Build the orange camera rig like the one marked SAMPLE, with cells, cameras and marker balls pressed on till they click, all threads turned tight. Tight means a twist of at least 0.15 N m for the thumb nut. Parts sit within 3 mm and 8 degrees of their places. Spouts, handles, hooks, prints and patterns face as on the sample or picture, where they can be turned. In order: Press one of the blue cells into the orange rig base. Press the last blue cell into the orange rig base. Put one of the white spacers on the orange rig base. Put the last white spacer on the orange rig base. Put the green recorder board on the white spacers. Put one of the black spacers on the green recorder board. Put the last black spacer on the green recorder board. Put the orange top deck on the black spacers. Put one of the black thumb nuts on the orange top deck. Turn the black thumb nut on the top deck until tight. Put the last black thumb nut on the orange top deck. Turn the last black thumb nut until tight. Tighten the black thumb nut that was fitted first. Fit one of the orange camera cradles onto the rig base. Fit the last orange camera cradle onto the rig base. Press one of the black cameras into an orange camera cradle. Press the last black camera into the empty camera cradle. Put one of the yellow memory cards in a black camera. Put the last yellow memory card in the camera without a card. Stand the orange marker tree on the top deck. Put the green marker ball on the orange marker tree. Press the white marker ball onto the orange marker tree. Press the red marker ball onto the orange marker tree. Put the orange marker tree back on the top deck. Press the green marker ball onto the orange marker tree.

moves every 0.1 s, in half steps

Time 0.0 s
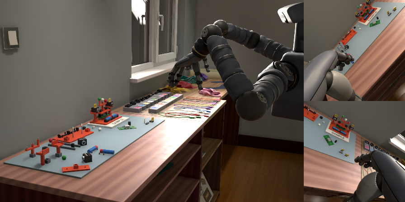C512 R556554692500600500421500562096t515488623i521606624m504606625r487607622l472604602e629520736 L536559600500600500579500438096t515512623i521394624m504394625r487393622l472396602e580563530

hold
hold
R501502494494500499500
R502508488488500500500
R503512480480500501500e505508511
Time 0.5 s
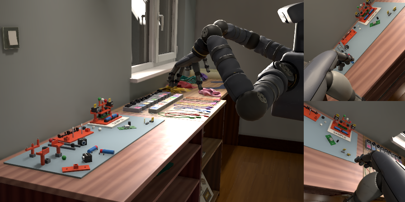C512 R556555691500600496421503562096t515488623i521606624m504606625r487607622l472604602e629522737 L536559600500600500579500438096t515512623i521394624m504394625r487393622l472396602e580563530

R504514470470500500500e506508513
R507514459460500499500e506516517
R510514451452502498500e507522521
R513510443442506494500e511526526
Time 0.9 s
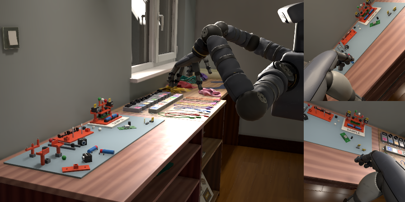C512 R557558681500595469422520559096t515488623i521606624m504606625r487607622l472604602e631525740 L536559600500600500579500438096t515512623i521394624m504394625r487393622l472396602e580563530

R516500436435508491500e513530528
R521488432427510490500e514534530
R525474433417514485500e518536533
R526456437410520480500e524536535
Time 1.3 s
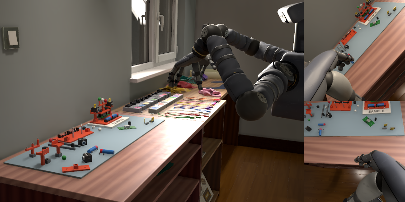C512 R561555665502566425429554545096t515488623i521606624m504606625r487607622l472604602e633531746 L536559600500600500579500438096t515512623i521394624m504394625r487393622l472396602e580563530

R525436447405524473500e526540536
R521420460399526467500e524548533
R515406480393528458500e528552534
R510398503389528451500e530554532
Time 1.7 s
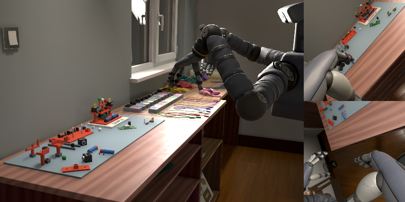C512 R565539656494509401448585510096t515488623i521606624m504606625r487607622l472604602e639540753 L536559600500600500579500438096t515512623i521394624m504394625r487393622l472396602e580563530

R500392534386530445500e536554533
R490396563383530436500e540554531
R480412592380528430500e546556532
R473434617379526426500e545558526
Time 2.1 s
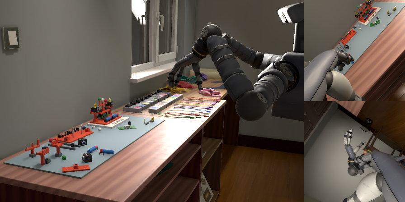C512 R563514665462441429481581444096t515488623i521606624m504606625r487607622l472604602e647551760 L536559600500600500579500438096t515512623i521394624m504394625r487393622l472396602e580563530

R466462639379524422500e549558525
R466494651379522422500e552558521
R468528655377520421500e554550519
R476560652379520422500e554546515
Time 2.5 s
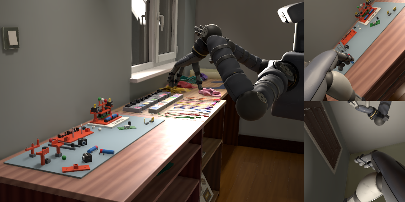C512 R553510702414450505494501400096t515488623i521606624m504606625r487607622l472604602e658562765 L536559600500600500579500438096t515512623i521394624m504394625r487393622l472396602e580563530

R487590644381522422500e559546514
R500618637381524420500
R516630623392528428500
R533628605406530433500e558528507
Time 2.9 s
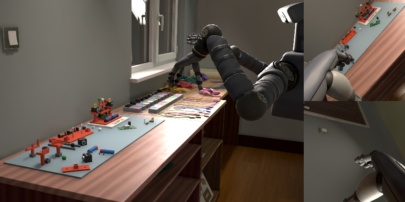C512 R553535732409521535460438432096t515488623i521606624m504606625r487607622l472604602e671570767 L536559600500600500579500438096t515512623i521394624m504394625r487393622l472396602e580563530

R548626593415532437500e558522506
R564616581427534438500e558516506
R577602575441532442500e554508503
R586586566455528446500e552504503
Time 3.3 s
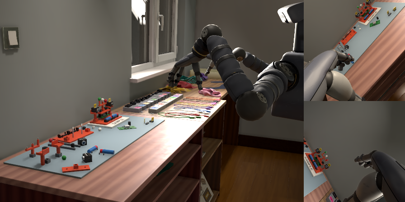C512 R567562750439574526421441483096t515488623i521606624m504606625r487607622l472604602e684574768 L536559600500600500579500438096t515512623i521394624m504394625r487393622l472396602e580563530

R590568556464524449500e548500502
R591552546472518452500e544494502
R592536540477512457500e542492501
R589526532481506461500e538492501
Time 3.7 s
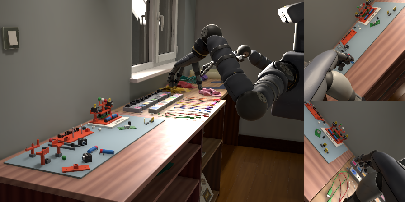C512 R588575760471595513405470505096t515488623i521606624m504606625r487607622l472604602e694573769 L536559600500600500579500438096t515512623i521394624m504394625r487393622l472396602e580563530

R581514525484502468500e534490500
R572506519487500472500e528490500
R565502514491498477500e522490499
R553500509492496481500e520494499
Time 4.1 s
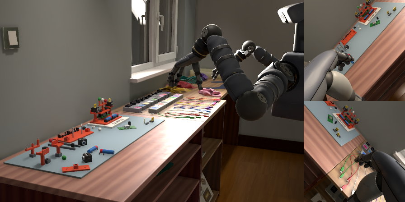C512 R605577764492600504401491508096t515488623i521606624m504606625r487607622l472604602e701571769 L536559600500600500579500438096t515512623i521394624m504394625r487393622l472396602e580563530

R543498508494496485500e516496498
R532498504495498489500e510496499
R518498502
R508498501
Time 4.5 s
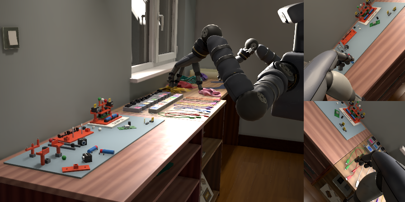C512 R612577764499600500400499506096t515488623i521606624m504606625r487607622l472604602e704571768 L536559600500600500579500438096t515512623i521394624m504394625r487393622l472396602e580563530

R502498500500500498500
hold
hold
hold
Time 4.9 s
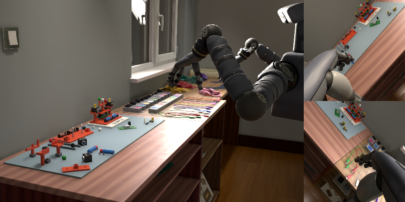C512 R612577764500600500400500506096t515488623i521606624m504606625r487607622l472604602e704570768 L536559600500600500579500438096t515512623i521394624m504394625r487393622l472396602e580563530

B500500503
B500500510
B500500521
R498500498 L500500498 B500500531
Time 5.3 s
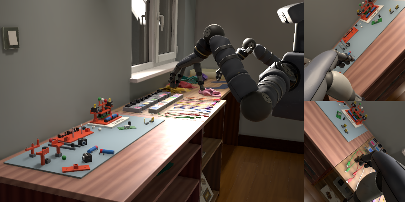C512 R609577763500600500400500503096t515488623i521606624m504606625r487607622l472604602e700570769 L537559597500600500580500440096t515512623i521394624m504394625r487393622l472396602e582563527

B500500540
R498500498500498500500 B500500548
L500500498 B500500556
R498500500 B500500563
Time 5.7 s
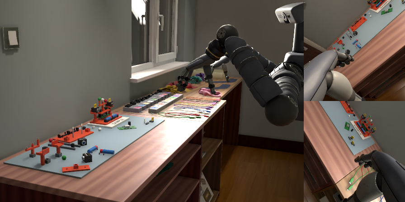C512 R589577751500600500401500486096t515488623i521606624m504606625r487607622l472604602e681570772 L545559576500600500589500454096t515512623i521394624m504394625r487393622l472396602e598563516

B500500569
L502500498 B500500574
B500500578
B500500581
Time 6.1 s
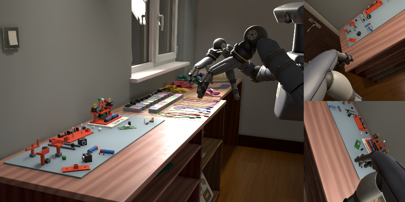C512 R567577734500600500405500467096t515488623i521606624m504606625r487607622l472604602e651570772 L558559553500600500596500472096t515512623i521394624m504394625r487393622l472396602e625563504

B500500582
R500500498 B500500583
B500500582
B500500580
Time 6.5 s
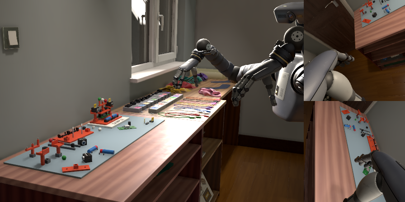C512 R544577702500600500418500443096t515488623i521606624m504606625r487607622l472604602e618571763 L585559526500600500600500499096t515512623i521394624m504394625r487393622l472396602e658563497

B500500577
B500500573
B500500567
R500500502 B500500560
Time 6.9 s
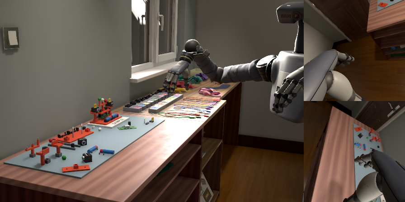C512 R533577674500600500432500427096t515488623i521606624m504606625r487607622l472604602e591571749 L609559511500600500598500520096t515512623i521394624m504394625r487393622l472396602e688563498

B500500552
B500500545
R502500502 B500500536
L498500500 B500500527
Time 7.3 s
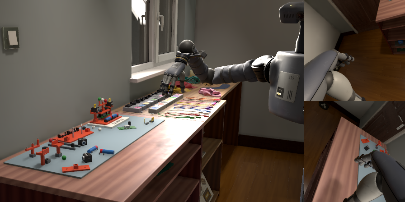C512 R529577657500600500441500419096t515488623i521606624m504606625r487607622l472604602e576570737 L625559504500600500595500532096t515512623i521394624m504394625r487393622l472396602e707563502

R500498502 B500500517
R499500504 L496498501
B505500501
B515500499
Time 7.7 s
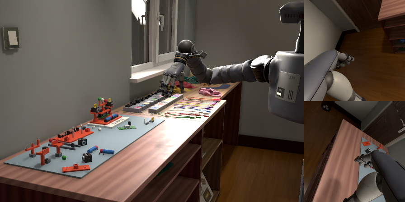C512 R528577655500600500443500418096t515488623i521606624m504606625r487607622l472604602e573570735 L627559503500600500594500534096t515512623i521394624m504394625r487393622l472396602e710563503

L498502500 B528500499
B539500499
B548500499
B556500499
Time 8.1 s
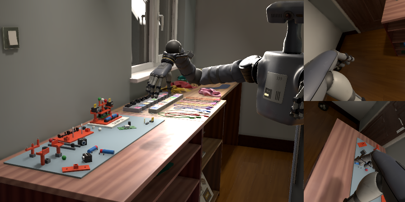C512 R511577649500600500443500418096t515488623i521606624m504606625r487607622l472604602e559570730 L610559497500600500594500534096t515512623i521394624m504394625r487393622l472396602e695563498

B562500499
B565500499
B567500499
B566500499
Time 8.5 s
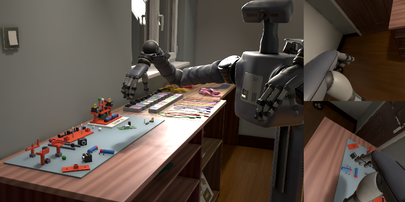C512 R484577639500600500443500418096t515488623i521606624m504606625r487607622l472604602e533570721 L583559488500600500594500534096t515512623i521394624m504394625r487393622l472396602e669563488

B563500499
B558500499
B551500500
B542500500
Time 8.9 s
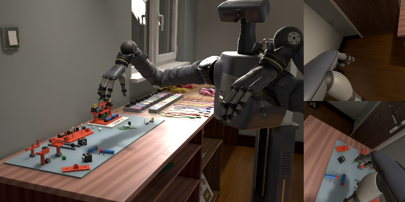C512 R462578632500600500443500418096t515488623i521606624m504606625r487607622l472604602e510570712 L560559480500600500594500534096t515512623i521394624m504394625r487393622l472396602e645563480

B531500500
B520500500
hold
B501500506
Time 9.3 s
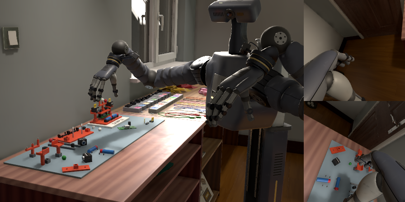C512 R455578629500600500443500418096t515488623i521606624m504606625r487607622l472604602e501570709 L553559477500600500594500534096t515512623i521394624m504394625r487393622l472396602e636563477

B499500514
R502498500 B500500517
hold
hold
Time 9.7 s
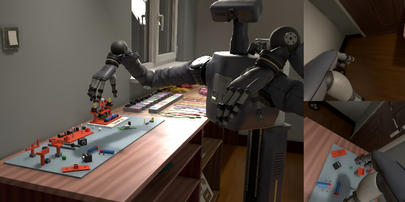C512 R455577624500600500445500416096t515488623i521606624m504606625r487607622l472604602e497570706 L558559476500600500593500537096t515512623i521394624m504394625r487393622l472396602e641563478

hold
hold
hold
hold
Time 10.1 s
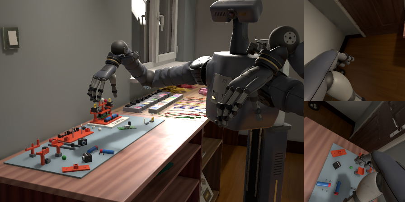C512 R455577625500600500445500416096t515488623i521606624m504606625r487607622l472604602e498570706 L558559476500600500593500537096t515512623i521394624m504394625r487393622l472396602e641563478

hold
hold
hold
Ri499500500m500496500
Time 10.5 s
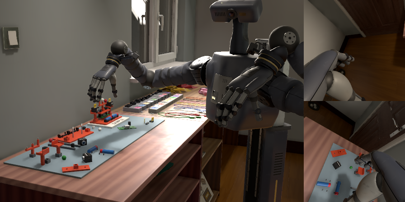C512 R455577625500600500445500416096t515488623i521606624m504606625r487607622l472604602e498570706 L558559476500600500593500537096t515512623i521394624m504394625r487393622l472396602e641563478

Ri498500500m500476497r500484501l500495502
Ri496500500m501449480r500456492l502471507
Ri495500500m502445456r502438465l506442492
Rm502465456r503452448l507441464
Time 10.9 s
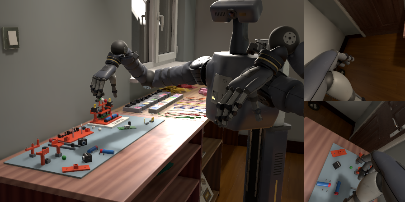C512 R455577625500600500445500416074t515488623i516605624m505549595r488550602l475559604e498570706 L558559476500600500593500537096t515512623i521394624m504394625r487393622l472396602e641563478

Rm501487473r503477457l505466455
Rr501496479l501492465
Rm500499495l500500488
Rt500502501i500498501r500501496l500500495
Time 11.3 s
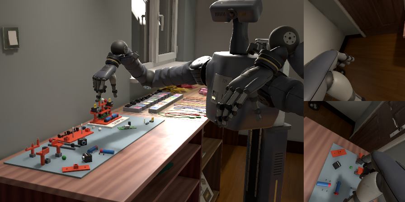C512 R455577625500600500445500416071t515488623i515604624m506544576r490540569l479538562e498570706 L558559476500600500593500537096t515512623i521394624m504394625r487393622l472396602e641563478

R498506500500492500500t500510501i500489501
R496516499500482500500t500512501i500488501l500501498
R490534501502466502500t500513501i500488500
R484548500501450504500i500490500
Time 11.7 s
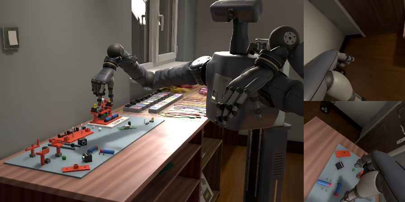C512 R453582625499600501462500408050t515502627i515590626m506544575r490540567l478539560e498572706 L558559476500600500593500537096t515512623i521394624m504394625r487393622l472396602e641563478

R482560500499436504500i500489500
R480566499499428504500t500503498i500489500
R480568499499424504500t500508499i500489500
R480568499499424504500t500510500i500488500
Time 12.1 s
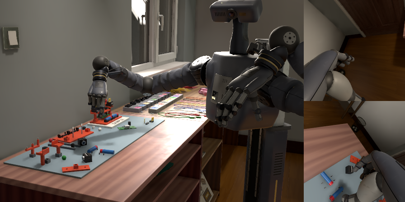C512 R450594625497600499506499400039t515506624i515578626m506544575r490540567l478539560e496578700 L558559476500600500593500537096t515512623i521394624m504394625r487393622l472396602e641563478

R480570501499424506500t500511500i500489500
R478568501499424506500t500511500i500494500
R478568501499424506500t500510500i500496500
R478568499497426506500t500510500
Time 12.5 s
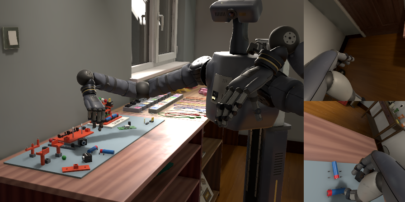C512 R445609625495600496558500419021t515519625i516568626m506544574r490540567l478539560e490582688 L558559476500600500593500537096t515512623i521394624m504394625r487393622l472396602e641563478

R480568499498428504500t500506499i500491498m500500499r500500499l500500499e472494440
R482566500498432504500t499501500i499500500m500499500l501500500e471480446
R484558502498446504500t500502500m500499500e475476458
R488548502498462502500m500500501e484486466
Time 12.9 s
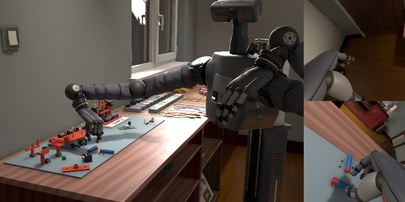C512 R441624625496600491590500457015t515525624i515566626m506543574r490540566l479539560e485579677 L558559476500600500593500537096t515512623i521394624m504394625r487393622l472396602e641563478

R494528501498478502500
hold
R500502500
hold
Rm500500499
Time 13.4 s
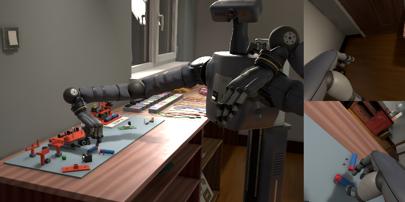C512 R440627624496599490593500463014t515526624i515567626m506544575r490540566l479539560e484579674 L558559476500600500593500537096t515512623i521394624m504394625r487393622l472396602e641563478

R500502500
R500506502
R500512502
R500520502502500500500
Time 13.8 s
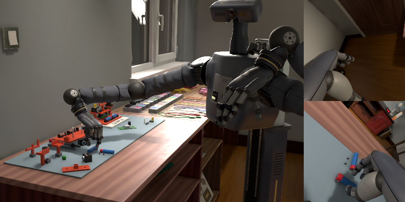C512 R440629625496599490593500463014t515526624i515567626m506544574r490540566l479539560e484580674 L558559476500600500593500537096t515512623i521394624m504394625r487393622l472396602e641563478

R500524502
R500522502
R500514500
hold
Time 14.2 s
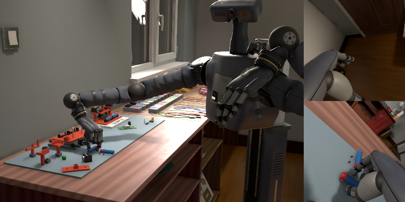C512 R440633625496599491593500463014t515526624i515567626m506544574r490540566l479539560e484581673 L558559476500600500593500537096t515512623i521394624m504394625r487393622l472396602e641563478

hold
R500500500t500503500i501496500
Rt500505500i501493500
Rt500505500
Rt499505500i500493500
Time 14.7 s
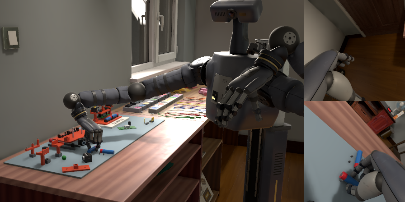C512 R440633625496599491593500463008t515530625i516561626m506543574r490540566l479539560e484581673 L558559476500600500593500537096t515512623i521394624m504394625r487393622l472396602e641563478

Rt499499500i500493500
Rt500499500
Rt501509498i502491497l500500499
Rt502520494i503485493m500500497r500500497l500500497
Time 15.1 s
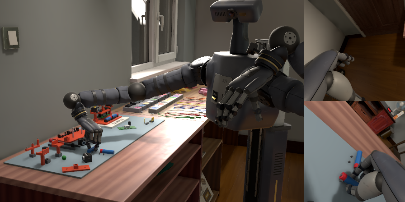C512 R440633625496599491593500463006t515529625i516557627m506543574r490540566l479539560e484581673 L558559476500600500593500537096t515512623i521394624m504394625r487393622l472396602e641563478

Rt503527490i504479489
Rm500500497r500500497
Rt502525491i503478490m500500497r500500497l501500498
Rt502523491m500500497l501501498
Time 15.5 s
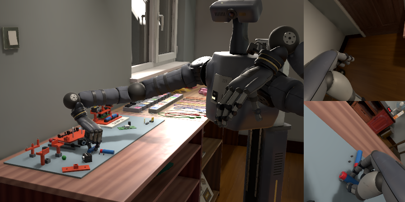C512 R440633625496599491593500463004t516532624i518557626m506544570r490540562l479539556e484581673 L558559476500600500593500537096t515512623i521394624m504394625r487393622l472396602e641563478

Ri502477490m500500497r500500497l501501498
Rt502524491m500500497r500500497l500500498
R500490502
R498480502500504500500m500500497r499501497l500500498
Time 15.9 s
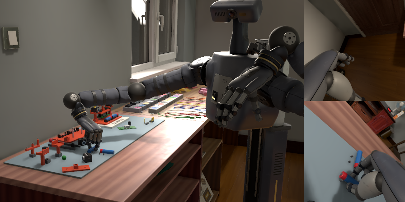C512 R440632625496600491593500463004t516532624i517557626m506544567r491540559l479540554e484581673 L558559476500600500593500537096t515512623i521394624m504394625r487393622l472396602e641563478

R493464509500518500500
R489452521500532500500
R483446534498548500500m500501498r500501499l500501499
R478446544498562500500
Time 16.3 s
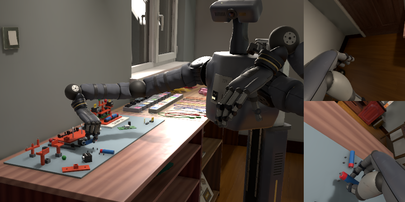C512 R438623629494599492583500444004t515532624i516557626m506544564r490541557l479540552e486579681 L558559476500600500593500537096t515512623i521394624m504394625r487393622l472396602e641563478

R476448547500572500500
R473450549500576500500r500501499l500501499e532482577
R473450549500578500500e535478575
R473448549500578500500e537478569
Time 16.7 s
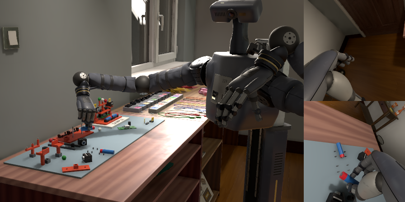C512 R432612640491599496541501409004t515532624i516557626m506545563r490542556l478542551e492575696 L558559476500600500593500537096t515512623i521394624m504394625r487393622l472396602e641563478

R473450549500576502500e538478563
R473450549500576502500e535474557
R473454549500576500500e536474551
R471460549498576500500e533472545
